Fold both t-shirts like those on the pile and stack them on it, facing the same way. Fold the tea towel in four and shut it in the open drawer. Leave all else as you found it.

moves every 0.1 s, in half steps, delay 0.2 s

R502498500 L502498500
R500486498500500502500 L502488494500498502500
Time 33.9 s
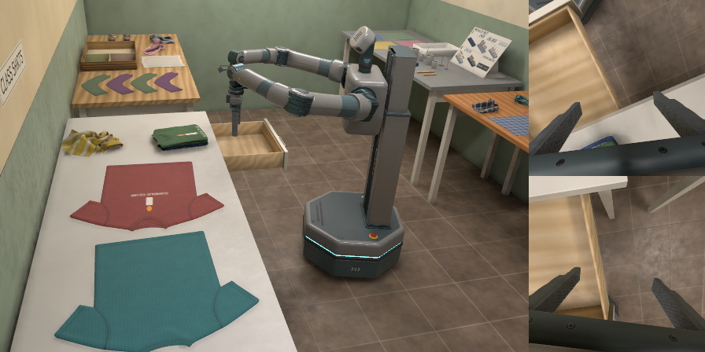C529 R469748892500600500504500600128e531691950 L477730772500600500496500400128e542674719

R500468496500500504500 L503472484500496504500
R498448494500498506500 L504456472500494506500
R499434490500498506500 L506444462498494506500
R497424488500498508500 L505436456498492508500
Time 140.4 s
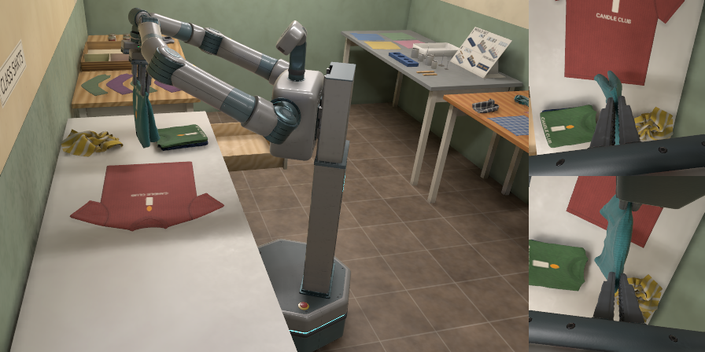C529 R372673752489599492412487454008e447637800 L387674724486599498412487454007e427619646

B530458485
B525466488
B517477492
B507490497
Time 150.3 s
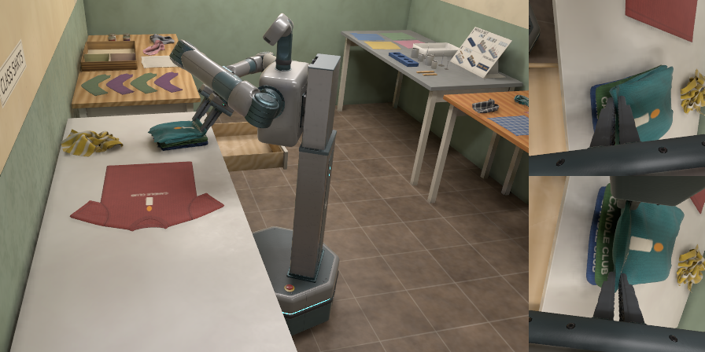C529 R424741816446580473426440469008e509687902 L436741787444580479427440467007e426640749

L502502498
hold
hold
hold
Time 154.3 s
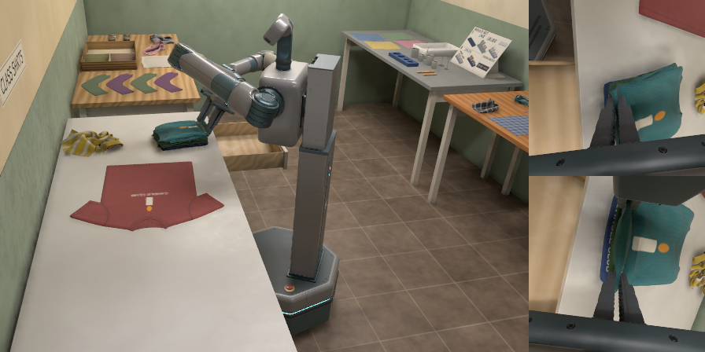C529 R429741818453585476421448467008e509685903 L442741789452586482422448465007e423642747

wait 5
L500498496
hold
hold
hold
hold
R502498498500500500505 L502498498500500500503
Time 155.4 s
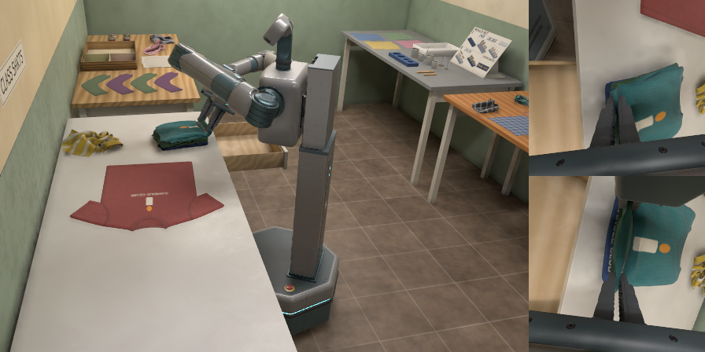C529 R430742818454585476421448467008e510685903 L442742789452586482422449465007e424642748

R502498498502500500510 L504498498500500500511
R502496500
R502496498500500500508 L504498500502500500508
R502496498500500498500 L504498500
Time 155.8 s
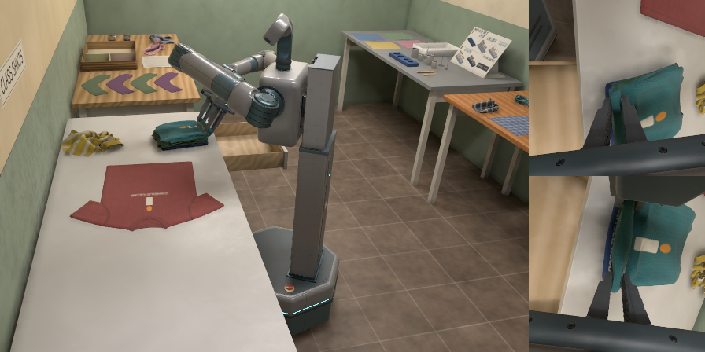C529 R430742819454585476421448466018e510685903 L442742789452586482422449465018e424642748

R504496498 L506496500
R510492503502500494500 L512492503502500494500
R518488505505500490503 L518488505505500490503
R524484507507500486500 L524486507507500486500
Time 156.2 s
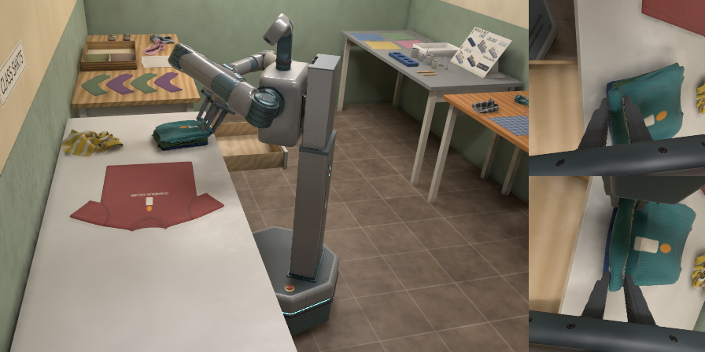C529 R430741819455586476421449466026e510685903 L443742789452586483422449465026e424642748

R526484507509500484500 L526484507507500484500
R526484507509500482500 L526484507507500482500
R524480507509498482505e482472499 L526478507507500482505
R518460505509498477500 L518460505509500478500
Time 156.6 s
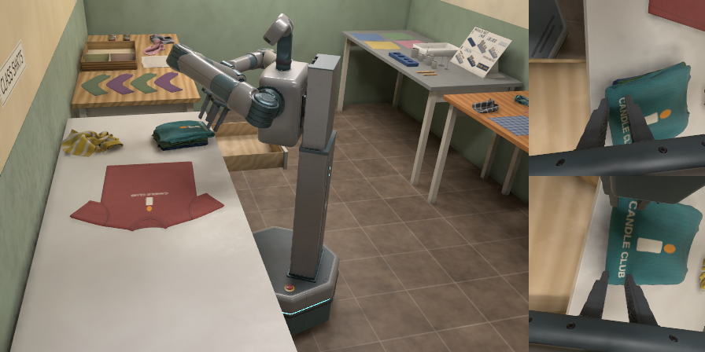C529 R434739820461590480417456465029e509683903 L447739791459590486418456463029e422642746

R512438503512500473504 L512438503512500473504
R506420500514500469500 L506422500514500469500
R500414496514500469500 L500416494514502469500
R480420493511504475500 L483422477511502475500
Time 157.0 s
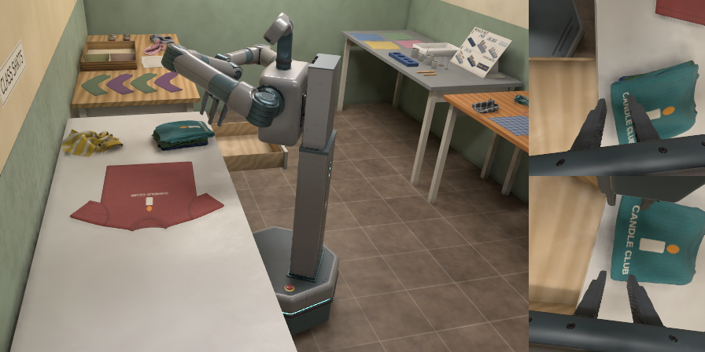C529 R436734822471594484413467463038e503677902 L449734792469594490414467461038e418641739

R461430490509508480500 L464432460507504482500
R441438489507512486500 L451440445505504486500
R433442488507514490500 L443444439503504488500
R429444488506514492500 L444444437501504490500
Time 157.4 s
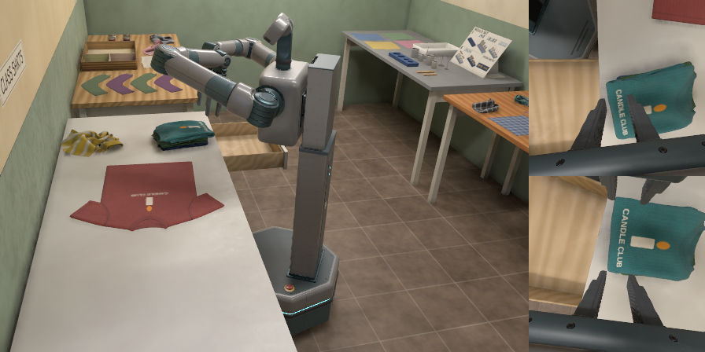C529 R432720821487599491408485463038e490668896 L446720788485599497409485461038e411638723

R431444486506514492500e433456452 L442444437501504490500
R431444486504514492500e435458450 L444444437501504490500e486490399
R431442486504514492500 L442444437503504490500
R431442488504516492500 L442442437502504492500
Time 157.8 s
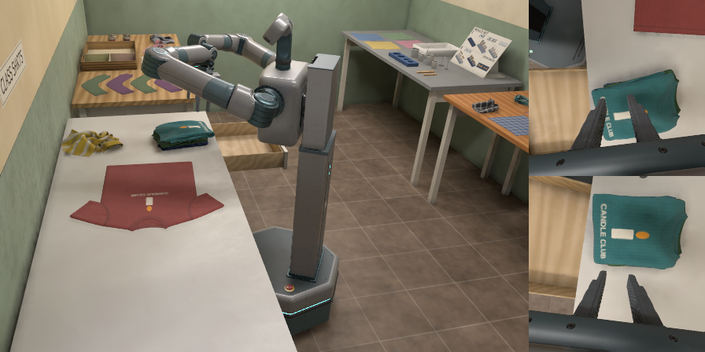C529 R420711819492600495405491470038e477662889 L436711778491600498407491463038e406636706

R431444488506514492500 L442444437500504492500
R431444486506514492500e445442439 L444444437501504490500
R435446486506514492500e452434437 L447446441501504490500
R453458489 L462462456
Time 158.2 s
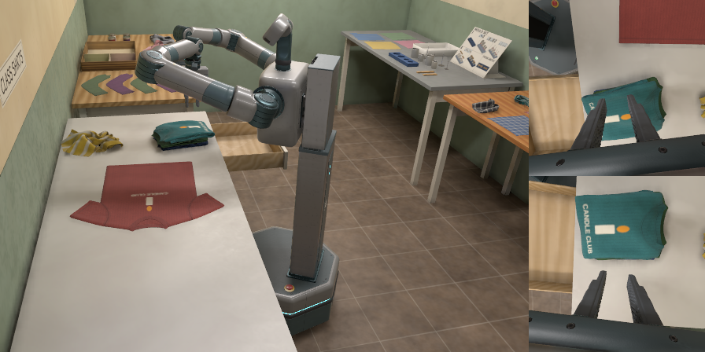C529 R408702817497600498402497478038e467655880 L426702768496600500406496466038e404635689

R476476495502506498500 L481478475
hold
hold
hold
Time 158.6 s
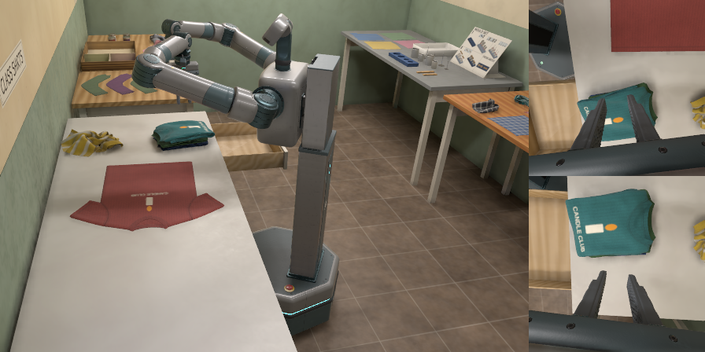C529 R401696816501600500401501484038e462646873 L420696761500600500406500467038e404635678

hold
B500502504
B499506514
B497513528
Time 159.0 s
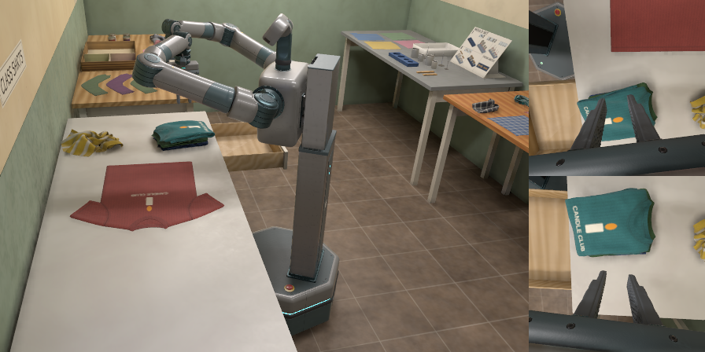C529 R401696816500600500401500484038e461646872 L420696762500600500406500467038e405634678

B494520542
B493526554
B492530564
B491532570
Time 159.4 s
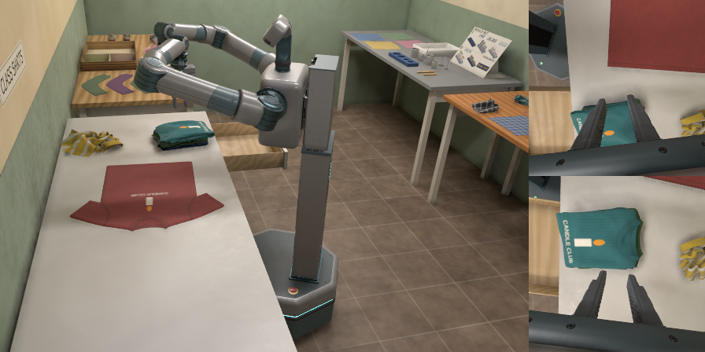C529 R394696796500600500403500474038e451646861 L418696744500600499409500458038e409634663

B490533572
B490532571
R504498500 L504498500 B491531568
B492527561
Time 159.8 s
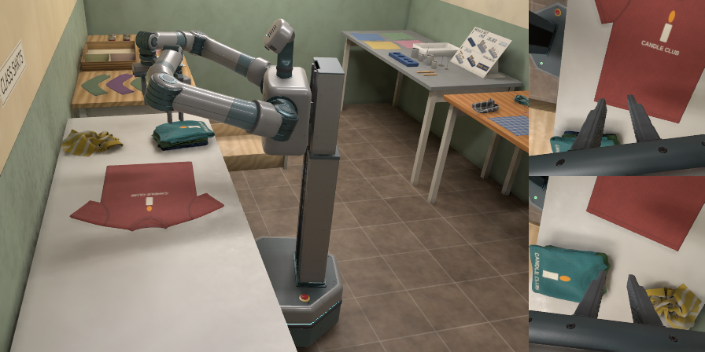C529 R385696749500600500411500455038e429646827 L420696703500600500420500440038e428634624

B494523551
B495517538
B497511524
hold
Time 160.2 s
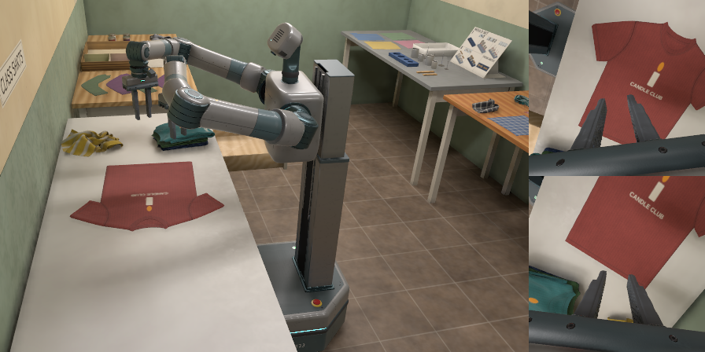C529 R386696714500600501419501441038e415646792 L428696674500600500431500428038e451635594

hold
hold
hold
hold
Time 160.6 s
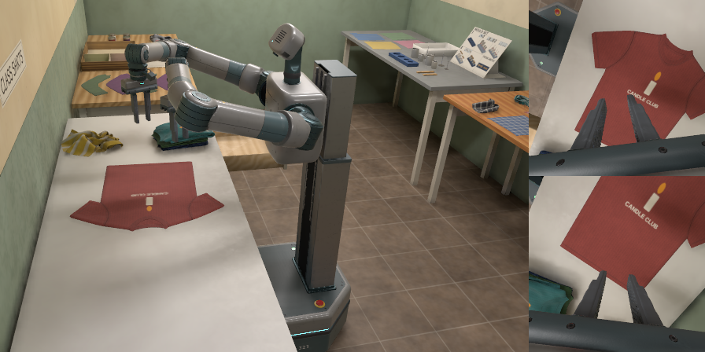C529 R387696706500600500422500438038e412646784 L430696668500600500434500425038e457635587

hold
hold
hold
R504500502 L502502498
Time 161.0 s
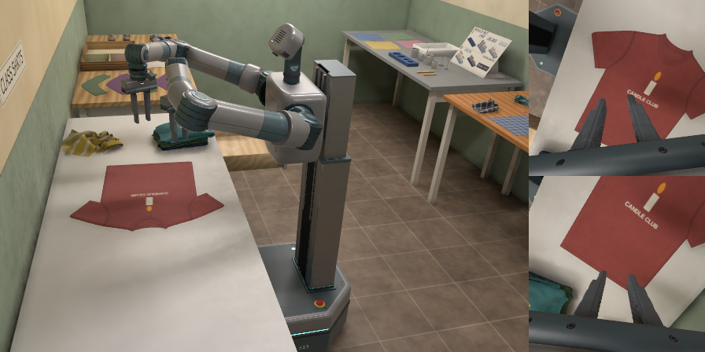C529 R387696705500600500422500438038e412646784 L430696667500600500434500425038e457635587

R512512509500506500500 L503514484500506500500
R519528519500510500500 L504528466500514500500
R528546530500516500500 L503546448500522500500
R534558536500520500500 L502558434500528500500
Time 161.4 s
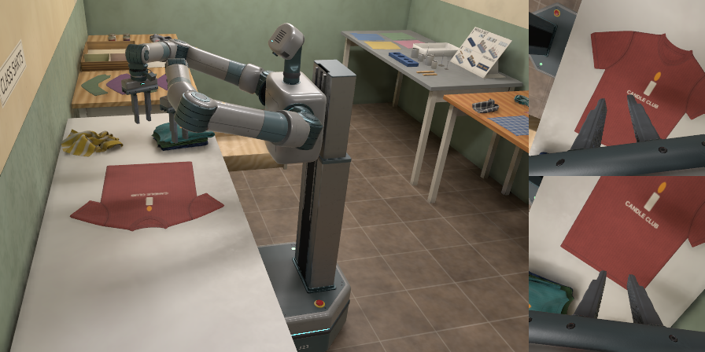C529 R387696706500600500421500438038e413646785 L430697667500600500433500426038e457635587

R540568542500524500500 L502568424500532500500
R545574549500526500500 L503574416500536500500
R547580551500528500500 L503580410500538500500
R549582553500528500500e520540561 L503582408500540500500e546566429
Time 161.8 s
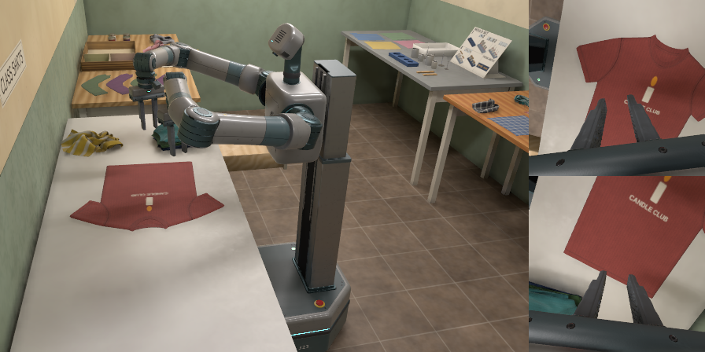C529 R393707712500600500414500449038e414652792 L430707655500600500422500438038e461643578

R549584553500528500500 L503584408500540500500
R549580553500528498500 L503580410500538502500
R545576549500526498500 L503576414498536502500
R542570544500526498500 L503570422498534502500
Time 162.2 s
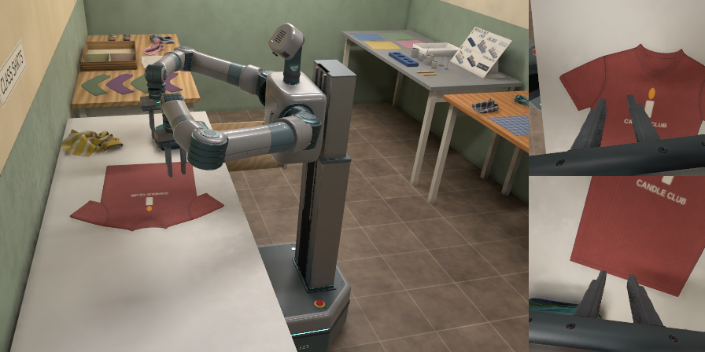C529 R401721721499600500407499463038e417658803 L430721640501600501409501458038e468654566

R536560538500522500500 L502560432498530500500
R532550534500518500500 L503550444500524500500
R521532523 L502532462500516500500
hold
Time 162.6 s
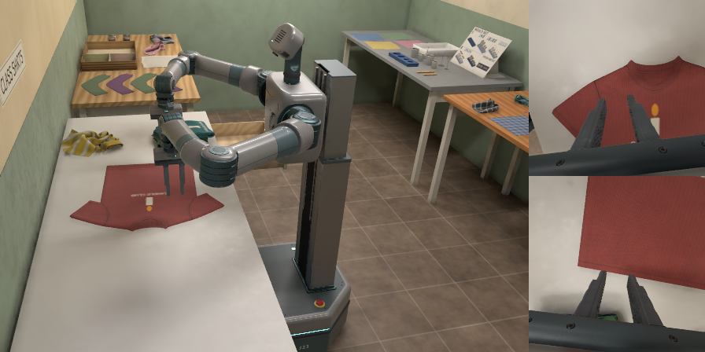C529 R407733729500600500403500477038e421665811 L430733627500600500403500476038e476663557

R506504504500502500500
hold
R502498500
hold
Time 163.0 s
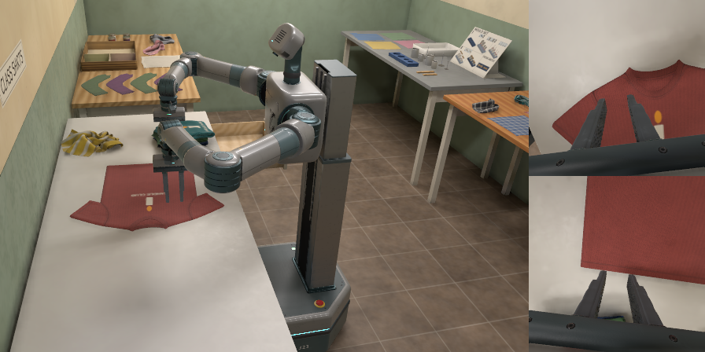C529 R409736731500600500402500480038e422667815 L431736624500600500402500481038e480666555

hold
hold
L502498502
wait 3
R502514498 L502514500
R502530498 L504530500
R502550498 L504550498
R502560498 L504560498e498530500
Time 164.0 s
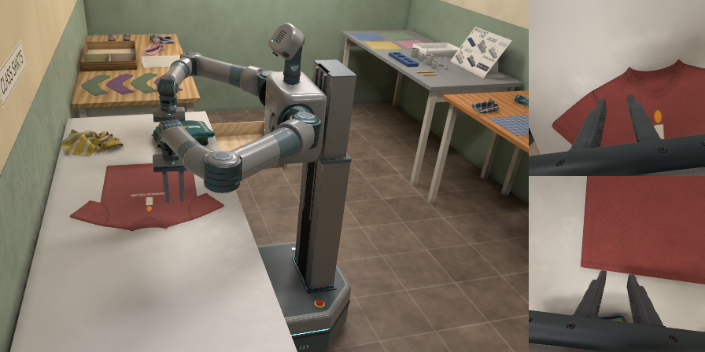C529 R409736731500600500402500480038e422668814 L431736624500600500402500481038e480666555

R504568496e496532494 L504568498e500532498
R504568496 L504568498
R502562498 L504562498
R502552498 L504552498
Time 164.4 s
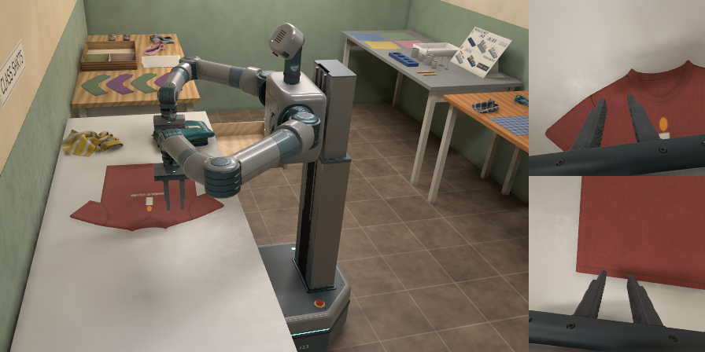C529 R409746730500600500402500480038e422673814 L431746624500600500402500481038e480671555

R502532498 L502534498
R502516500
hold
hold
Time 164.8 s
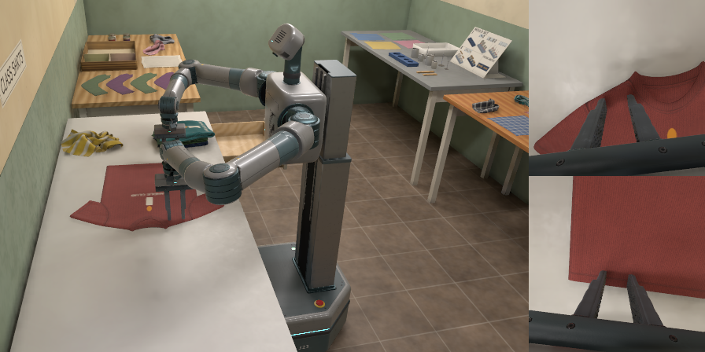C529 R409754730500600500402500480038e421677813 L431754624500600500402500481038e480676555

R502498500
hold
L502500500
R502500500 L502502500
R502502500 L502504500
L502506500
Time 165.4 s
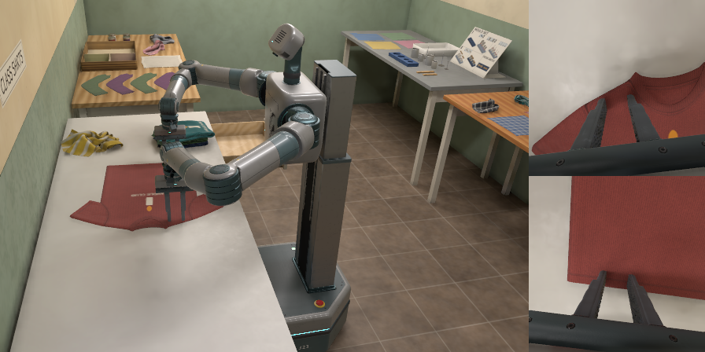C529 R409756730500600500402500480038e422678813 L431756623500600500402500481038e480677555

R502502500 L502506500
L502506500
R502502500 L502508500
L502506500
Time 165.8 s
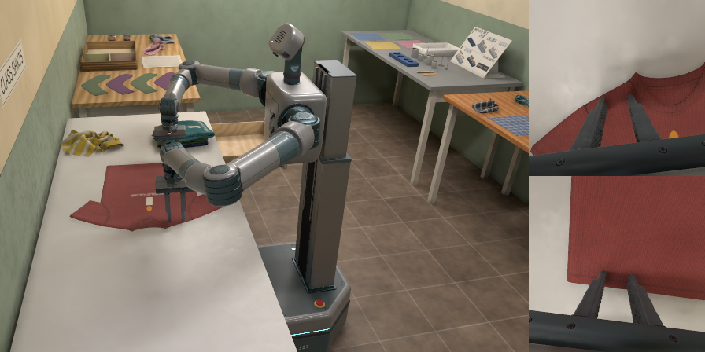C529 R409756730500600500402500480038e422678813 L431756623500600500402500481038e480677555

R502504500500500500495 L502504500500498500495
hold
hold
hold
R500502500500500500496 L504506500500500500496
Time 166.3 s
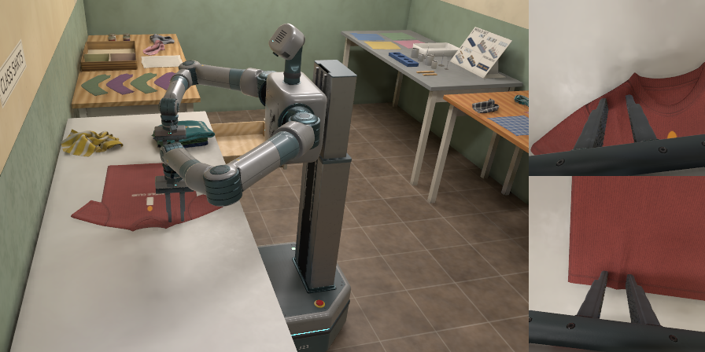C529 R409756730500600500402500480033e422678813 L431756623500600500402500480033e480677555

hold
L504504500
hold
R502502500500500500496 L502504500500500498496
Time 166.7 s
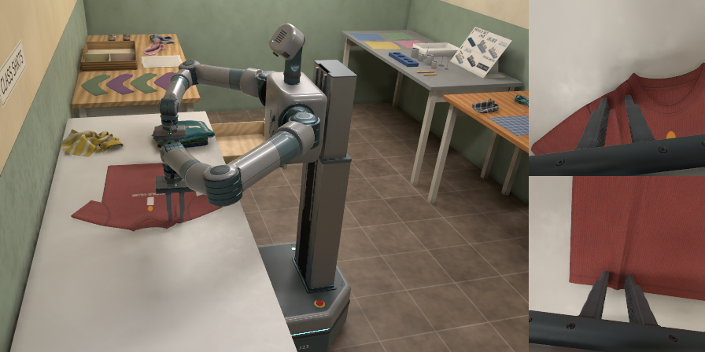C529 R409756730500600500402500480029e422678813 L431756623499600500402499480029e480677554

hold
hold
R502504500
R502504500500500500496 L502504500498500500495
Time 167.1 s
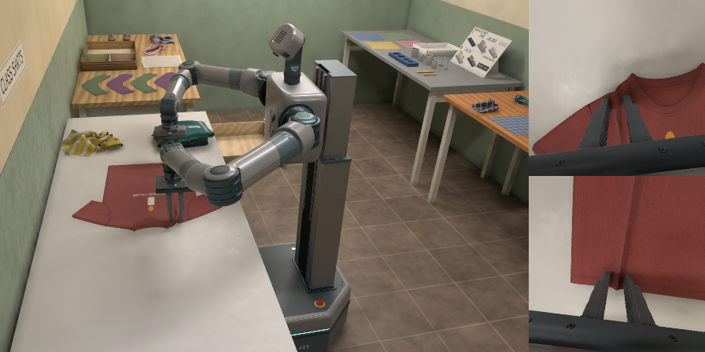C529 R409756730500600500402500480025e422678813 L431756623500600500402500480025e480677555

hold
hold
R502502500 L504504500500500500500
R502502500500500500495 L504506500500500500496
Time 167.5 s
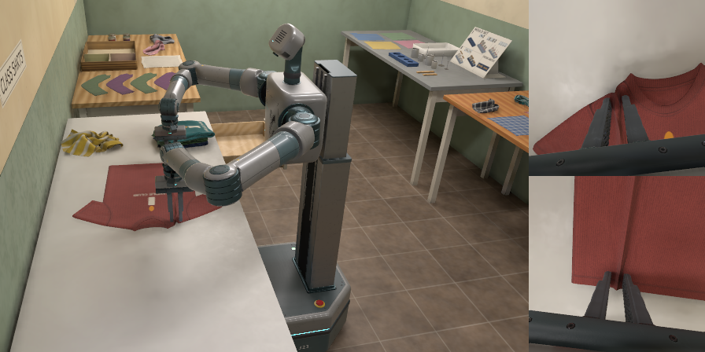C529 R409756730500600500402500480021e421678813 L431756623500600500402500480020e479677555

hold
L502504500
R502504500
R502504500500500500496 L502504500500500500496
hold
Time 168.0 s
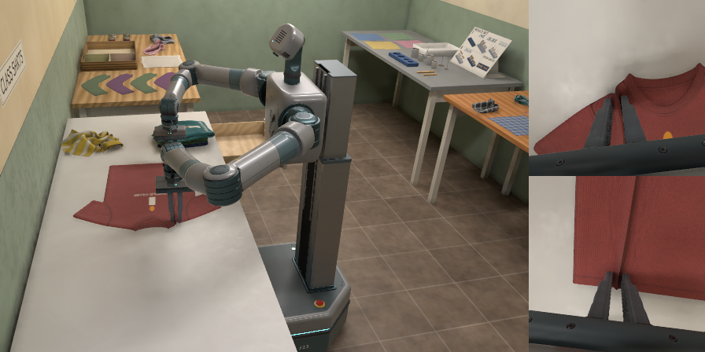C529 R409756730500600500402500480016e421678813 L431756624500600500402500480016e480677555

hold
hold
R502502502500500500496 L504504500500500500496
hold
R502504502
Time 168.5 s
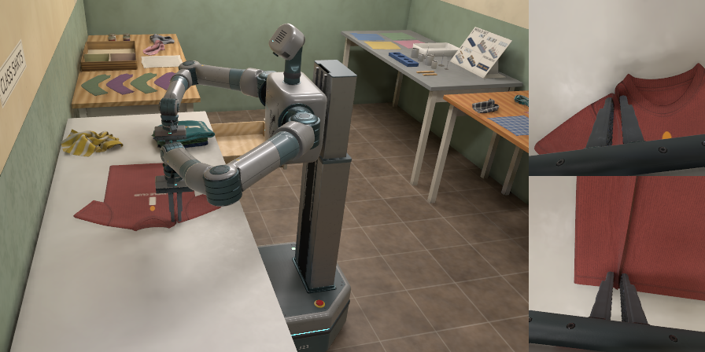C529 R409756730500600500402500480013e421678813 L431756624499600500402499480013e480677555

hold
R502504500500500500497 L502504500500500498497
hold
R502502500500500500503 L502506500500500498503
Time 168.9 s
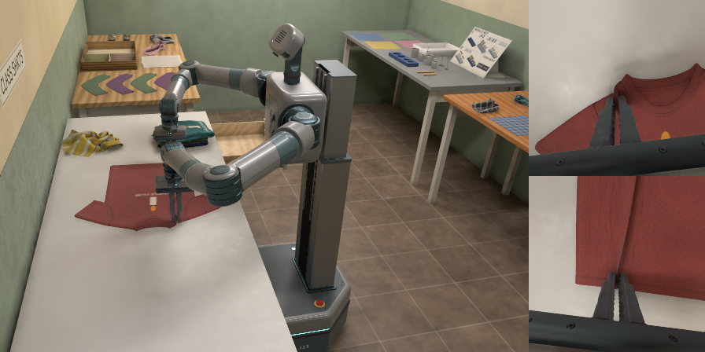C529 R409756730500600500402500480004e422678813 L431756624499600500402499480004e480677555

hold
R502504502500500500495 L502504500
L502504500500500500495
hold
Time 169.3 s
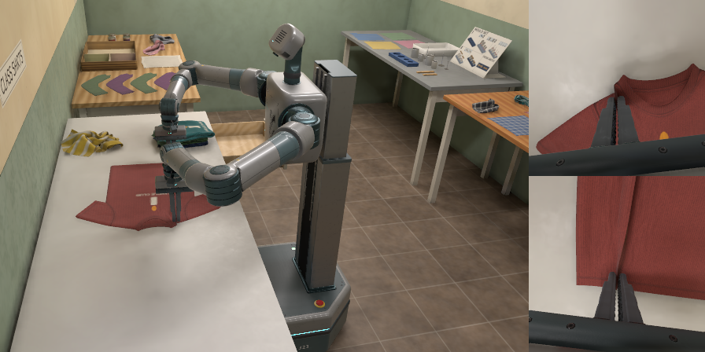C529 R409756730500600500402500480006e422678813 L431756624500600500402500480005e480677555

hold
hold
hold
hold
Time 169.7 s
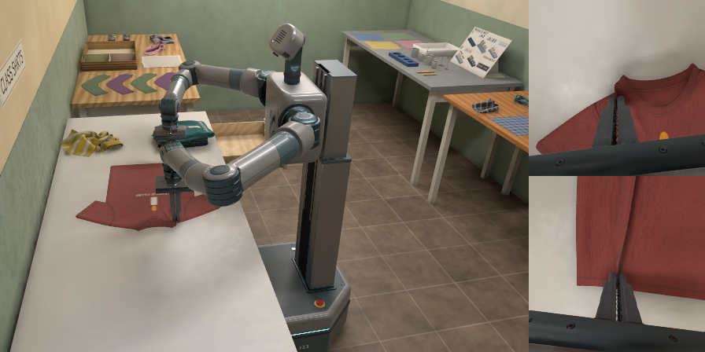C529 R409756730500600500402500480004e422678813 L431756624500600500402500480003e480677555

hold
L502506500
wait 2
R500484504500500498500 L504484496
R500462506 L504464494
R500442504 L504444496498500500500
R502432502 L504432498
R504430500 L504428500
R502428502 L502428500
